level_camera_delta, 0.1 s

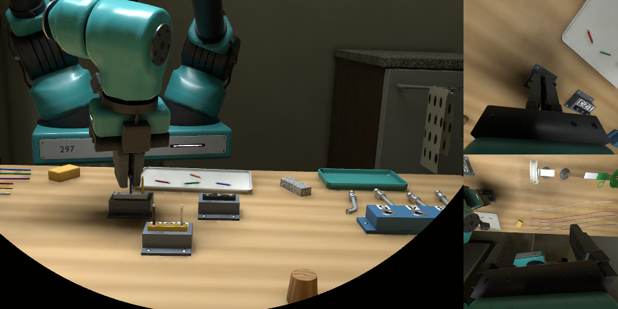R -384 -78 623, 0 100 0, -96 0 -27, 94. L -137 195 657, -10 97 24, 91 -1 41, 6. Camera 1067, 1 24 97, 100 -3 0

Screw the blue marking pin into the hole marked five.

R500500500 L496500496500457500502
